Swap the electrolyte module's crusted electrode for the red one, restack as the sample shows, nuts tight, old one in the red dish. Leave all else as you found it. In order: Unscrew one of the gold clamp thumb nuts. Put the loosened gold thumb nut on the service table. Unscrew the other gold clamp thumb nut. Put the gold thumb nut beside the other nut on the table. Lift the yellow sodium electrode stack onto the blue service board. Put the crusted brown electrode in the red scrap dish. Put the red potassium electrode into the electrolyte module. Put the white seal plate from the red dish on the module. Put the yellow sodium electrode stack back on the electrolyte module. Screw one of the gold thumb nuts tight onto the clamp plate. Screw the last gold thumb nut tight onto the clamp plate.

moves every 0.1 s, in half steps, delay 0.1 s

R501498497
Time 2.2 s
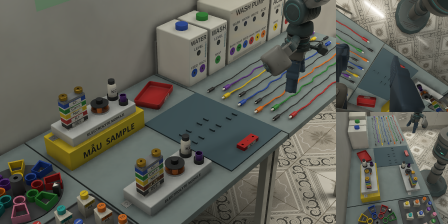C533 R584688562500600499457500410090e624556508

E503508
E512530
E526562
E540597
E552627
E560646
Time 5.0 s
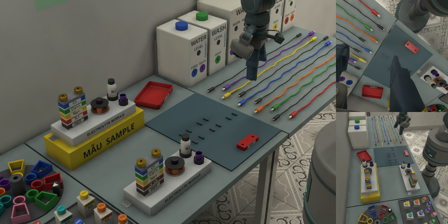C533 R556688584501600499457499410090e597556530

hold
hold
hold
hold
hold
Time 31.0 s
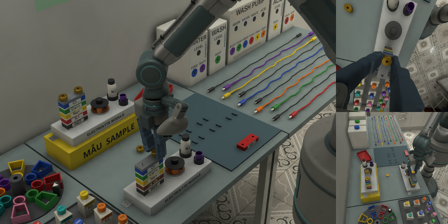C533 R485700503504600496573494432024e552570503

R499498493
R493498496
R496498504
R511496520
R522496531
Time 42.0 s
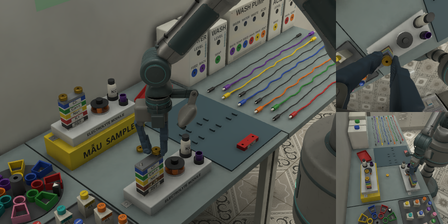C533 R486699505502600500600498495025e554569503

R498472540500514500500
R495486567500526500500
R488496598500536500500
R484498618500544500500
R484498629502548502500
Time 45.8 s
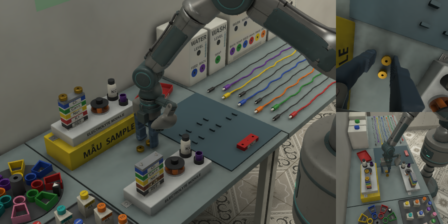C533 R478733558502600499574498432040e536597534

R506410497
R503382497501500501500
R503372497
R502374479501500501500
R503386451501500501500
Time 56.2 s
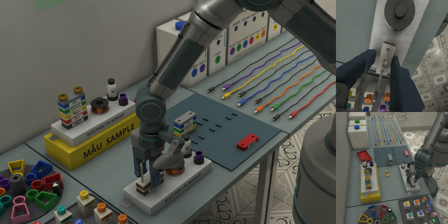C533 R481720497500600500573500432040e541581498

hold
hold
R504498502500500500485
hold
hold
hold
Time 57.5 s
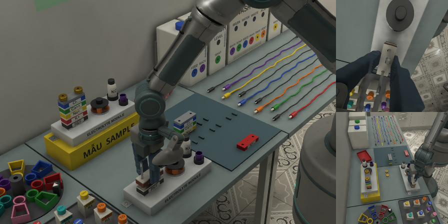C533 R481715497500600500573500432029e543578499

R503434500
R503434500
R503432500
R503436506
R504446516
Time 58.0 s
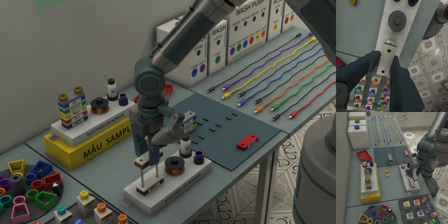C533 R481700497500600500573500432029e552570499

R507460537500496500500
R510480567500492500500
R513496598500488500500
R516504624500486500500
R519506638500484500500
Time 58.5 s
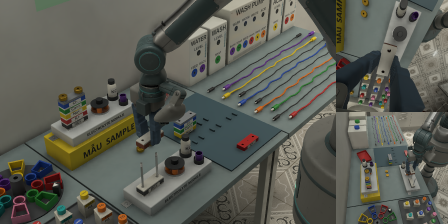C533 R482692509500600500577500436029e556567504

R520506645503482500500
R519506646503482500500
R519504645503482500500
R519506647503482501500
R520506647503482501500
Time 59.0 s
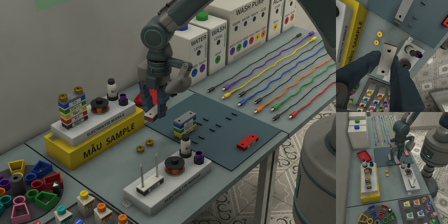C533 R486694545500600499585500448029e557569521

R518508646502484499500
R513508645502484499500
R507516641504484500500
R500524639504488500500
R490534635503492501500
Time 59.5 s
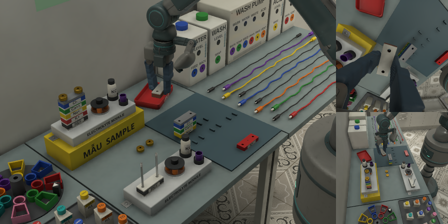C533 R489697581500600499592500461029e556577539

R478542627502494499500
R468550622
R463554617
R464560605
R469570582
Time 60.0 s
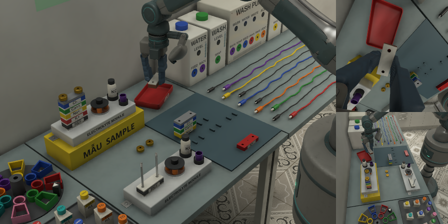C533 R483708614501600499594499466029e549601558

R477572553
R488560524
R496538506
R499518498
R500508496501500502500
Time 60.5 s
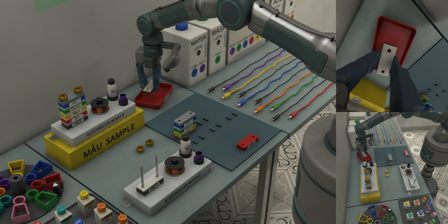C533 R479723627500600500594500466029e544622567

hold
hold
R501496497
hold
hold
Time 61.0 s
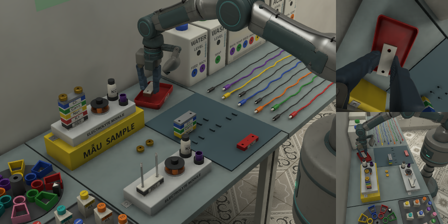C533 R479725627500600500594500466029e544623567

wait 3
R501496496
R499496492
hold
hold
R503496497
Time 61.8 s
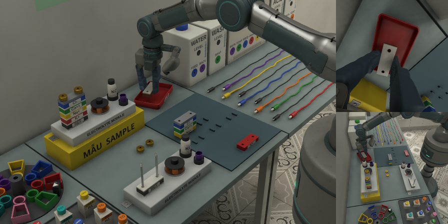C533 R478725626500600500594500466029e544623567

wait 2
R503498497
R509508495
R514522493
R512534493
R507536495
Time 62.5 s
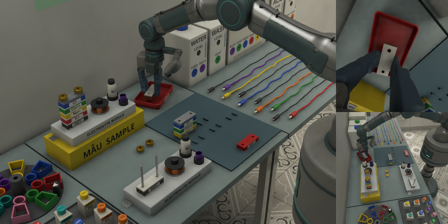C533 R480728626500600500594500466029e544622567

R501528497
R501514497
hold
hold
hold
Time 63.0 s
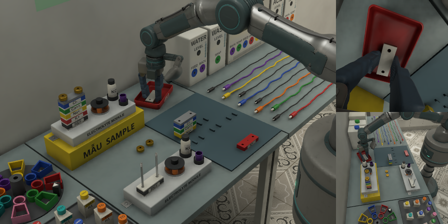C533 R480733625499600500594501466029e544626568

R501500497500500500511
hold
hold
hold
R501494497
R503480497
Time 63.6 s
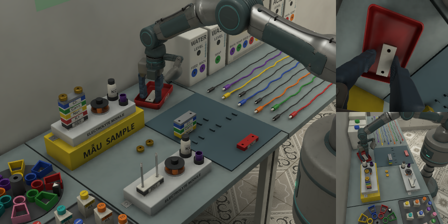C533 R480734625500600500594500465040e544626568

R505460496
R504432494
R506414493
R520422480500504500500
R539444462499506498500
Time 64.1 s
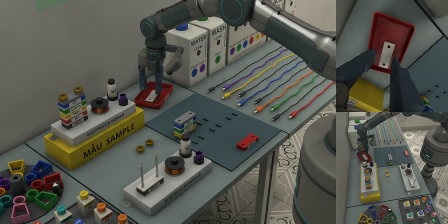C533 R481722625499600500594501466040e546618566

R564470436499512498500
R581486417500516500500
R600496402500518500500
R607498397500520500500
R608498394499520498500
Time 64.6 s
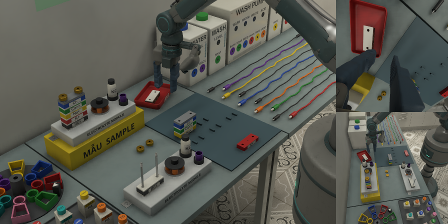C533 R497715610499600501590501456040e554593558

R608498393499520498500
R609500393497520499500
R610500393497520499500
R608498396498520497500
R607500395498520497500
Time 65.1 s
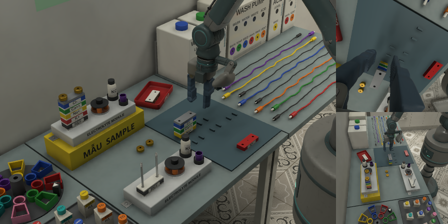C533 R524715584498600501580502441040e567573546

R604508396499518498500
R601520402499514498500
R590534411
R574544427
R549542450
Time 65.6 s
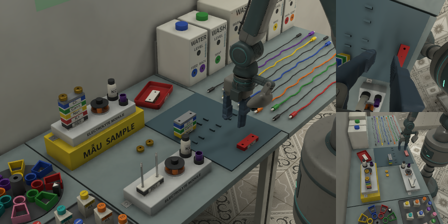C533 R549719559499600501572501430040e574565538

R526534475
R512522489
R506510494
R503502497
hold
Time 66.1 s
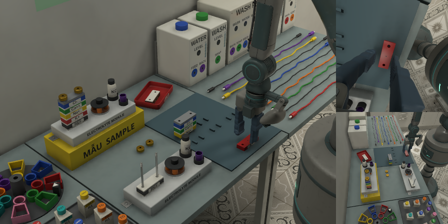C533 R556727553500600500572500431040e570569541

hold
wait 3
R500498500
hold
hold
hold
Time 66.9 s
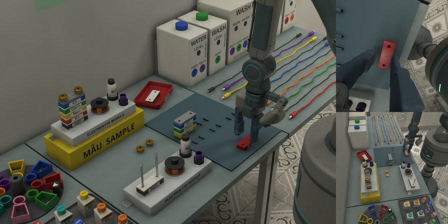C533 R556727553500600500572500431040e569569542

R504510501500498500500
R506520503500496500500
R504526504
R500520503
R500514500
R500508497
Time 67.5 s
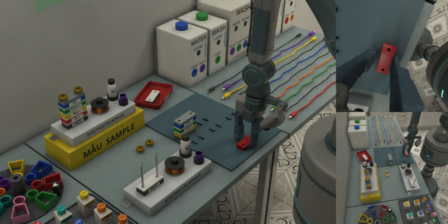C533 R557732554500600500573500432040e566573545

hold
R501500499
hold
hold
R501500499500500500483
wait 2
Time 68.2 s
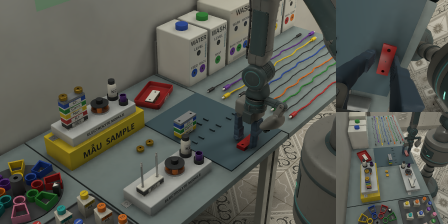C533 R557733554500600500573500432040e566574546

hold
hold
hold
R500490500500500500493
R499472501500500500504
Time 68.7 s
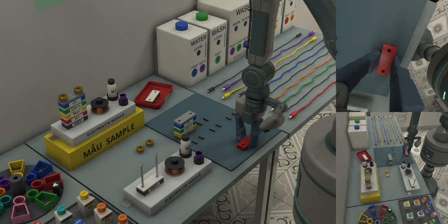C533 R557733554500600500573500432029e566574546

R491442505
R481414512
R463400510
R442398499
R421408480
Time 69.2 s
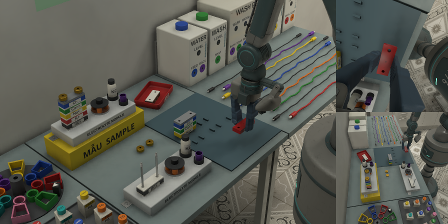C533 R551716556500600500573500432029e576563536

R407420461
R399434447
R395444437
R395454428
R400464419
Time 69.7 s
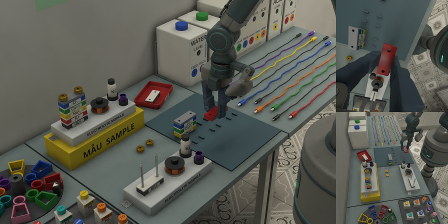C533 R527698545501600501573500432029e578557520

R403476410
R404486403
R409494399
R410496398
R412496399
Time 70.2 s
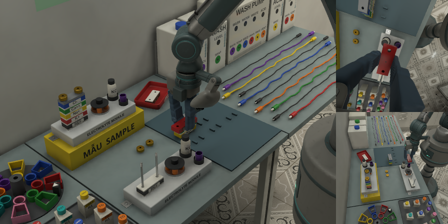C533 R503693522501600501573500432029e569560510

R410496401
R420500408
R432504421
R451512444
R474522469
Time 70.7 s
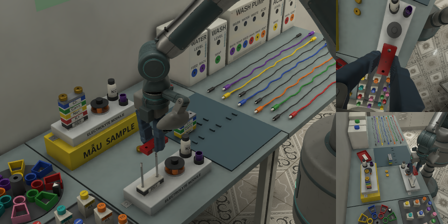C533 R483693500501600501573500432029e557566500

R490524490
R499516499
R501506499
hold
hold
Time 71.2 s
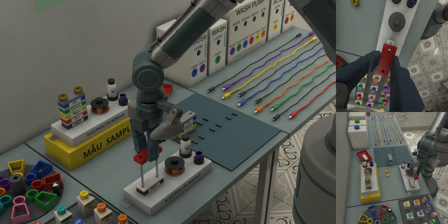C533 R481698497500600500573500432029e552570499

hold
R503498503
hold
hold
R504498504
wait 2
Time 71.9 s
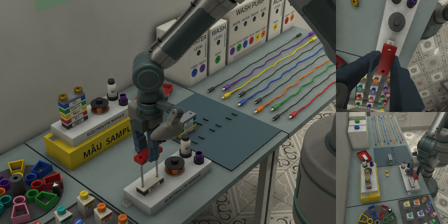C533 R481698497500600500573500432029e552570499

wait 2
R504500502
R504502502
R504506502
R504508502
R504508502
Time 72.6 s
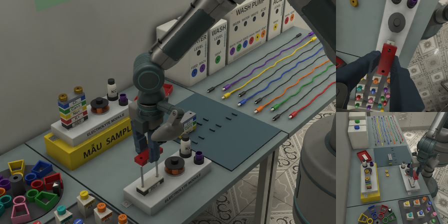C533 R481699497500600500573500432029e552570499

R503508500
R503508500
R503508500
R501508501
R504506502
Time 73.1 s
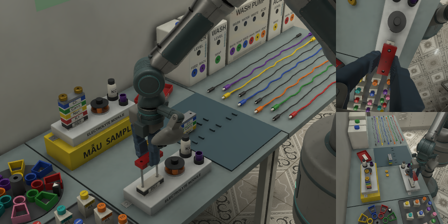C533 R481702497500600500573500432029e551571499

hold
R504498502
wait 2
R503512503
R503530503
R503546503
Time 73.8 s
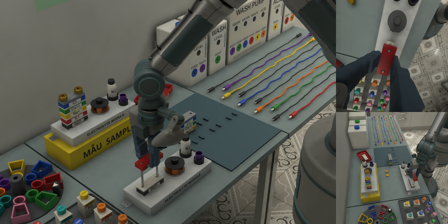C533 R481704497500600500573500432029e550572499

R503550503
R503554503
R503552503
R503540503
R503524503
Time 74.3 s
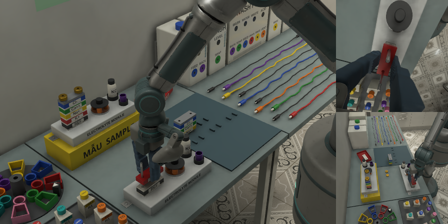C533 R481717498501600500573500432029e543579499

R503508503
hold
hold
R503496500
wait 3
R501498501500500500511
hold
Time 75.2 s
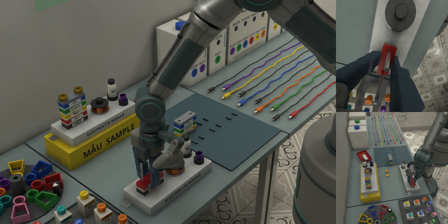C533 R481720498500600500573500432029e541581499

hold
hold
R501496501
R503486500
R506470500500500503500
R506440500
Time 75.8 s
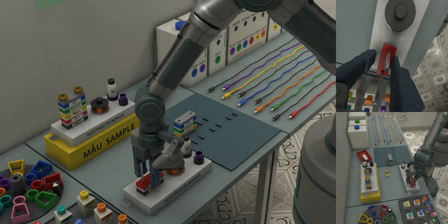C533 R481720497501600500573500432040e541581499

R506410500
R505392514
R506392533500496500500
R510418570499492499500
R514452601500488497500
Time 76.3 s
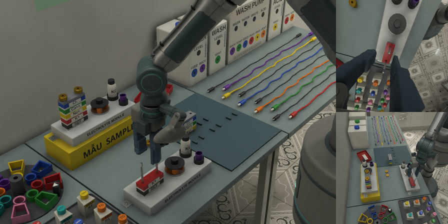C533 R482699500499600500574501432040e553569500

R516484627502486499500
R516498636502484499500
R517504640500482500500
R519506641500482500500
R519506641503482500500
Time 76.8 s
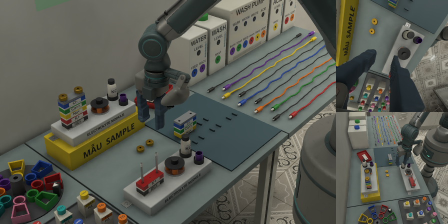C533 R485693530500600499582500442040e557568514

R519506641503482501500
R519504641503482501500
R519506641502484499500
R513508640503484501500
R510514638503486501500
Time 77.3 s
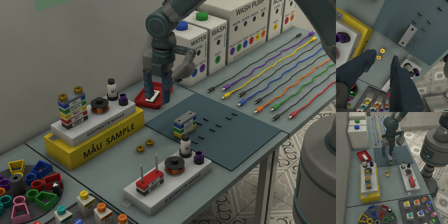C533 R489695565500600499590500456040e557573531

R503522635503488501500
R496530632504490498500
R485542627504492498500
R478550620
R472556613
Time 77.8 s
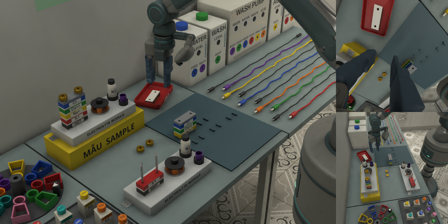C533 R488702599500600499594500465040e553587550

R469560607
R472568587
R481576563
R488566532
R493548511
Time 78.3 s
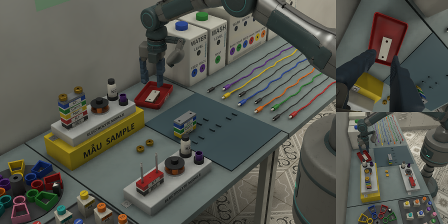C533 R482718624501600499594499466040e546614565

R496526500
R499514496
hold
hold
hold
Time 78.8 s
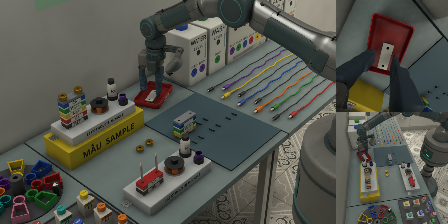C533 R481726626500600500594500465040e545621567

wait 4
R500496494
R501496491
R501496491
hold
hold
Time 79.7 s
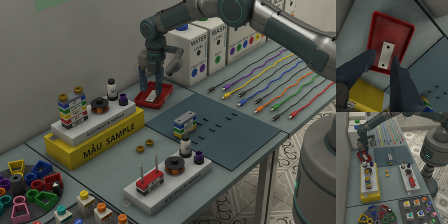C533 R481726625500600500594500465040e545620566

R501500497
R499510498
R499522496500498500500
R499526496
R501522496
R503514497
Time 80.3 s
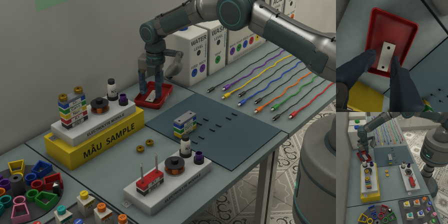C533 R481730625500600500594500466040e544623567

R503508497
hold
R501498497
hold
hold
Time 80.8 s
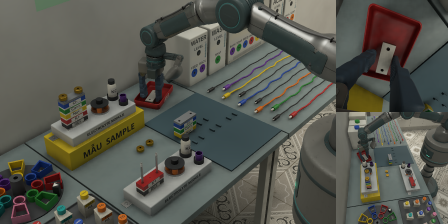C533 R481732625500600500594500466040e544624567

R501496497500500500484
hold
hold
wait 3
R503496497
R503480497
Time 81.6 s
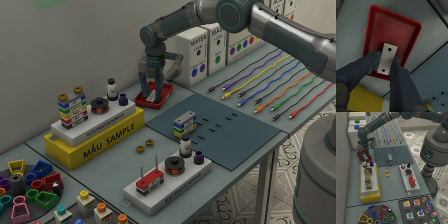C533 R481732625500600500594500466028e544624567

R503454497
R502418493
R505396483500504500500
R513390455500516500500
R525402418500526500500
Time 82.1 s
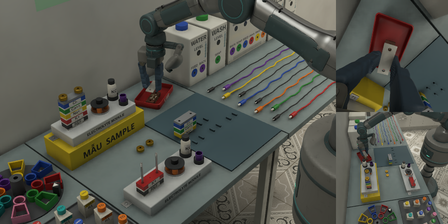C533 R481719624500600500594500465028e546615565

R532416388500534500500
R534430374498538501500
R531444367497536499500
R522454363497530499500
R511464359498522497500
